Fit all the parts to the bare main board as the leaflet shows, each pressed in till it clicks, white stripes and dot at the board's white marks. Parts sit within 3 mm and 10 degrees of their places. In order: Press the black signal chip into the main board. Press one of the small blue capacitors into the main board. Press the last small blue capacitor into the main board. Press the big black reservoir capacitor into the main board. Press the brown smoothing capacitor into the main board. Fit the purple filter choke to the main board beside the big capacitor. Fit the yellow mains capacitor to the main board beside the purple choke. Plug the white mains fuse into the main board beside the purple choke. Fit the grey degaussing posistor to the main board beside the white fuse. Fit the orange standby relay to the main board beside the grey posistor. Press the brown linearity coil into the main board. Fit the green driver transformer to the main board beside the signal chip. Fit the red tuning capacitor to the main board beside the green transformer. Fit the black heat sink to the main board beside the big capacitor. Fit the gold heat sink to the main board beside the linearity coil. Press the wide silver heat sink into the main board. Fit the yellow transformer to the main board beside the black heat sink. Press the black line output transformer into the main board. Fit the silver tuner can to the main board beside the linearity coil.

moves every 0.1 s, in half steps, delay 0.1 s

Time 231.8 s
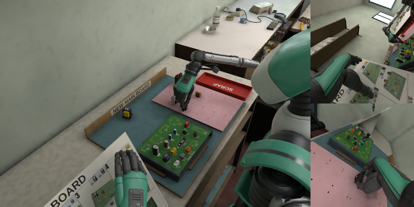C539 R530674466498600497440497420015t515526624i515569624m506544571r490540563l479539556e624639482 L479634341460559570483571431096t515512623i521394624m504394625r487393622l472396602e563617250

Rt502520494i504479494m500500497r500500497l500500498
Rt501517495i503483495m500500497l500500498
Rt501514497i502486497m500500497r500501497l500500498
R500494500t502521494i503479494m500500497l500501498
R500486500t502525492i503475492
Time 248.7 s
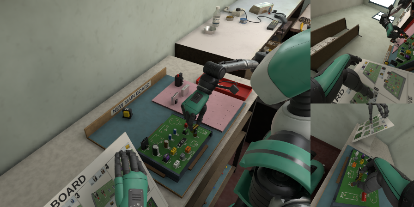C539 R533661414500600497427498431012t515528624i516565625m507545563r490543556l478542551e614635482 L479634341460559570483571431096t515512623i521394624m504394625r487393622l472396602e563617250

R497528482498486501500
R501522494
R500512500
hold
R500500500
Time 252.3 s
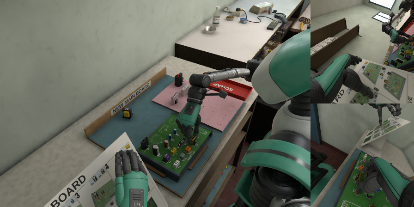C539 R532671410512598487439497421011t516529624i515565625m507545563r490543556l478542551e608641479 L479634341460559570483571431096t515512623i521394624m504394625r487393622l472396602e563617250

R502520499t504540481
hold
hold
R502520499
R502522499
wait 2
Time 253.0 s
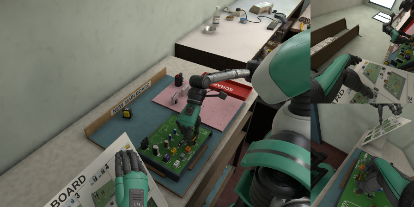C539 R532672410512598487439497421011t517528624i515564625m507545563r490543556l478542551e609642479 L479634341460559570483571431096t515512623i521394624m504394625r487393622l472396602e563617250

hold
R500512500
R500506500
R502506499502500499500
R502506499
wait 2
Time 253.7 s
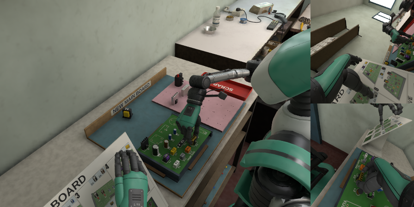C539 R532672410513598487439497421011t517528624i515564625m507545563r490543556l478542551e608642479 L479634341460559570483571431096t515512623i521394624m504394625r487393622l472396602e563617250

R500502500 L500500500
R500498500
R500498500
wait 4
Rt501522493i503479493
R500502500t500501500i500499500
Rt500499500i500501500
Rt500499500i500502500
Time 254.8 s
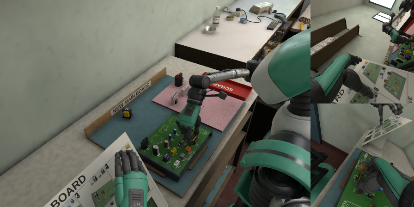C539 R532672410513598487439498421013t516527625i515565625m507545563r490543556l478542551e608641479 L479634341460559570483571431096t515512623i521394624m504394625r487393622l472396602e563617250

Rt500499500i500502500
Rt500498500i500502500
R500498500t499493500i500507500m500499504r500500503l501498502
R502496499t499494500i500506500m500499507r500499504l500499503
R500488500t499497500i500503500m500498507r500498507l501498505
R500482500m500500506l500499503
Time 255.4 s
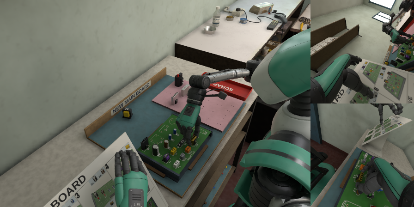C539 R532672410513598487439498421022t516521625i515572625m507544566r490542558l478541553e608641479 L479634341460559570483571431096t515512623i521394624m504394625r487393622l472396602e563617250

R500474500m500500505r500501504l501498504
R502472499r500500502e495484504
R500480500r500500502l501499503
R500492500
Rr500499501
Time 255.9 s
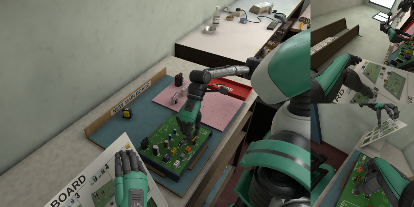C539 R532666410513598487439498421022t515521625i515572625m507543574r490541564l479539558e607639479 L479634341460559570483571431096t515512623i521394624m504394625r487393622l472396602e563617250

Rr500499501
R501498502t500498500i500503500
R499490506t500492500i500509500
R496484515t500488500i500512500
R493482535502500503500
R490484557504500505500
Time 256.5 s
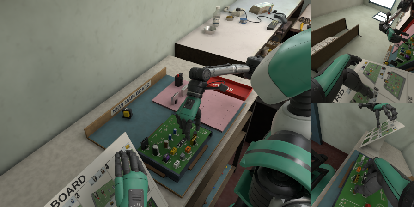C539 R532664412513598487439498421035t515512625i515582625m507543574r490540566l479538559e607638480 L479634341460559570483571431096t515512623i521394624m504394625r487393622l472396602e563617250

R486488582504500505500
R482492597504500505500
R481496609505500506500
R479498613505498506500
R480500614505498506500e511488504
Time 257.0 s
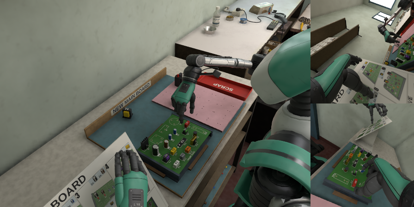C539 R527662435507599491439497421040t515509625i515585625m507543574r490540566l479538559e613636482 L479634341460559570483571431096t515512623i521394624m504394625r487393622l472396602e563617250

R480500614506500508500e505486504
R480500614508500507500e500488503
R481502609506500505500
R482504597505500506500
R483504585505500506500
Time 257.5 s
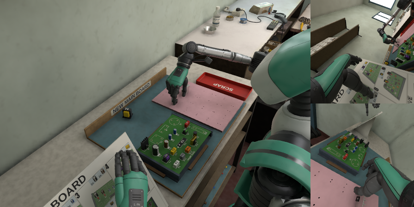C539 R522662464502600494440497420040t515509625i515585625m507543574r490540566l479538559e613634482 L479634341460559570483571431096t515512623i521394624m504394625r487393622l472396602e563617250

R488506568505500504500
R490508554504500502500
R493514535
R496516518502500503500
hold
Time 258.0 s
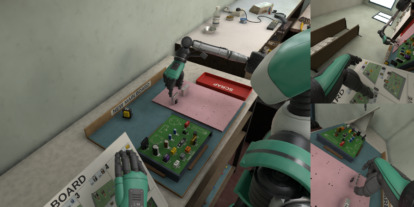C539 R519664479499600497440497420040t515509625i515585625m507543574r490540566l479538559e610633481 L479634341460559570483571431096t515512623i521394624m504394625r487393622l472396602e563617250

hold
hold
hold
hold
R502510499t500503500i500498500
R502522496500498500500t500509500i500492500m500500499r500500499l500501499
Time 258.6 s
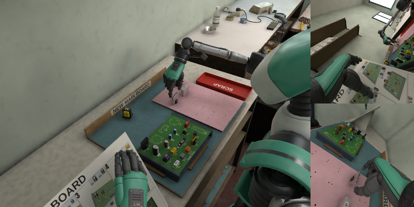C539 R519665479498600497440497420040t515509625i515585625m507543574r490540566l479538559e610634481 L479634341460559570483571431096t515512623i521394624m504394625r487393622l472396602e563617250

R502530496t500504500i500497500m499500500r500501500l500501500
R500530497t500499500i500501500
R502524499i500503500r500500501l500500501
R500516500t500497500
R500508500
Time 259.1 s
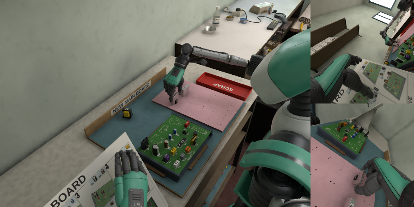C539 R520672479498600497441497419036t515512625i515582625m506543574r490541566l479539559e611637481 L479634341460559570483571431096t515512623i521394624m504394625r487393622l472396602e563617250

hold
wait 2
Rt500505500i500495500
hold
Ri500495500
Rt500504500i500495500
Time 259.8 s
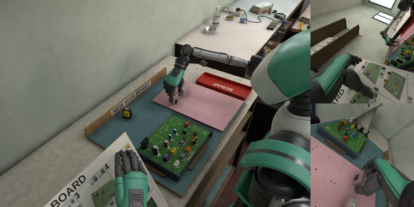C539 R519673479498600497441497419032t515514625i515579625m506543574r490540566l478539559e611637481 L479634341460559570483571431096t515512623i521394624m504394625r487393622l472396602e563617250

Rt500504500
Rt500499500i500499500
Rt500507499i501492499m500500499r500500499l501500499
Rt501517496i502482496m501500497r500500497l501500497
Rt502525494i503475493
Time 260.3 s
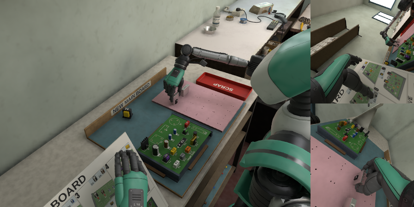C539 R519673479498600497441497419027t515517624i515575625m506543573r490540566l479539559e611637481 L479634341460559570483571431096t515512623i521394624m504394625r487393622l472396602e563617250

Rt501521496i502479495m500500497r500500497
Rt501519497i502480496m500500497r500500497l501500498
Rt501516497i502483497m500500497l501501498
Rt501513498i502487498m500500497r500500497l500501498
Rt501509498i501490498m500500497r500500497l500500498
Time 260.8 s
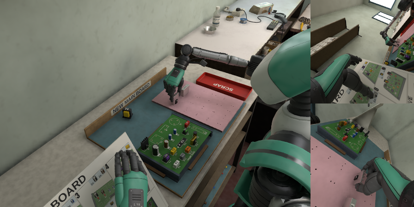C539 R519673479498600497441497419025t515518624i515574625m506543568r490540561l479540555e611637481 L479634341460559570483571431096t515512623i521394624m504394625r487393622l472396602e563617250

Rt500507499i500493499m500500497l500500498
R500494500t501513498i501487498m500501498r500501498l500501498
R500486500t501523495i502477494
R500476497t502529492i504471491m500501499e500484503
R500464493m500501498r500501499l500501499
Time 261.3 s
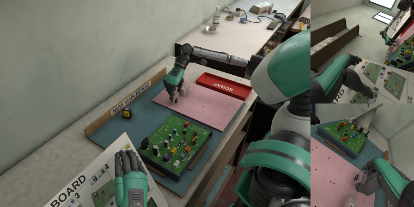C539 R519671479498600497441497419025t515518624i515574625m506544565r490541558l479541552e611637481 L479634341460559570483571431096t515512623i521394624m504394625r487393622l472396602e563617250

R493458480t502530492i504471491r500501498
R488460460
R479466438r499501499l500500499
R475476422
R471484410500500497500
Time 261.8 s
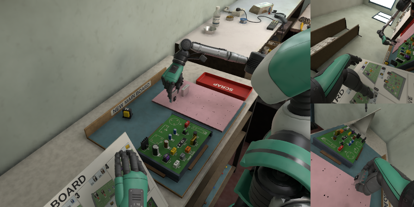C539 R516662469498600498441497419025t515519624i514573625m506545563r490542557l478542551e609634481 L479634341460559570483571431096t515512623i521394624m504394625r487393622l472396602e563617250

R469490401e468498491
R468496399e467498489
R470500403e465502486
R475502412e467502485
R477502422
